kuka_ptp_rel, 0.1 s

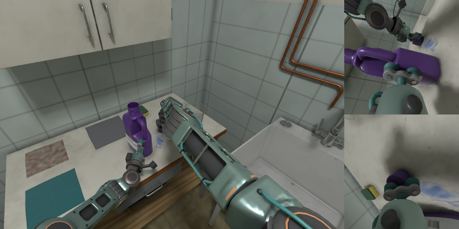R joints 88 7 -50 36 -38 -13 -43, 760 -465 42, 44 -15 -88, -85 26 -47, 40. L joints 71 -22 39 38 -30 32 22, 660 -269 97, 75 -67 0, 1 1 -100, 40. Torso joints 757. Camera 120 -52 713, 64 -48 -61, -60 -80 0

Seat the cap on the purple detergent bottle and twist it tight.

R: PTP_REL {A1 0.27, A2 -0.60, A3 -0.30, A4 1.48, A5 0.01, A6 0.86, A7 -0.27}
L: PTP_REL {A1 -0.14, A2 -0.14, A3 -0.02, A4 -0.44, A5 0.13, A6 -0.23, A7 0.14}
